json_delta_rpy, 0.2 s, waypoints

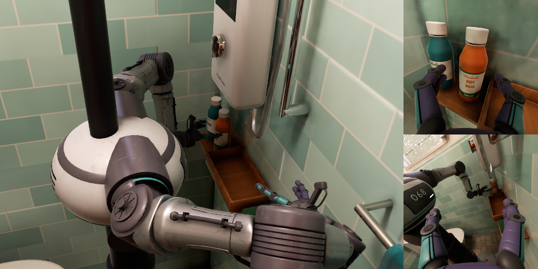R 295 -110 301, -15 99 -7, 94 12 -33, 83, tips 0 -50 96, 8 49 97, -8 49 97. L 319 383 107, 91 39 -13, 40 -92 1, 67, tips 0 39 96, 8 -39 97, -8 -39 97. Camera -36 -631 844, 25 78 -58, 96 -29 3

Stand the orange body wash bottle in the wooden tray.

{"right": {"position": {"x": -0.1, "y": 0.0, "z": 0.0}}, "left": {"position": {"x": 25.0, "y": 9.7, "z": -7.9}, "rotation": {"roll": 0.3, "pitch": 0.0, "yaw": 0.0}, "thumb": {"thumb_x": 0.0, "thumb_y": -0.5, "thumb_z": 0.2}, "index": {"index_x": 0.0, "index_y": -0.3, "index_z": 0.0}, "middle": {"middle_x": 0.0, "middle_y": -0.3, "middle_z": 0.0}}}
